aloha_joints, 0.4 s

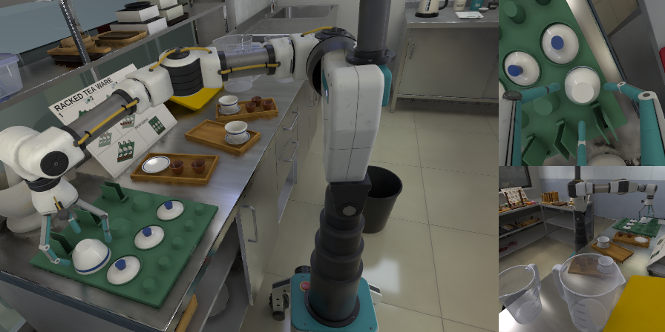R joints 95 -11 -101 54 96 -83 49, 662 171 906, 4 -3 -100, 96 28 3, 100, tips 0 -57 199, 49 28 199, -48 28 199. Torso joints 339. Base. Camera 147 618 1475, 13 -80 -59, -99 -10 -9
[1.664, -0.197, -1.762, 0.942, 1.673, -1.449, 0.847, 0.57, 0.000, -0.057, 0.199, 0.049, 0.028, 0.199, -0.048, 0.028, 0.199, 0.339, 0.000, 0.000, 0.000]

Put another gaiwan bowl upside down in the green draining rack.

[1.779, 0.045, -1.732, 1.268, 1.742, -1.457, 0.884, 0.59, 0.000, -0.059, 0.199, 0.050, 0.029, 0.199, -0.050, 0.029, 0.199, 0.338, 0.000, 0.000, 0.000]
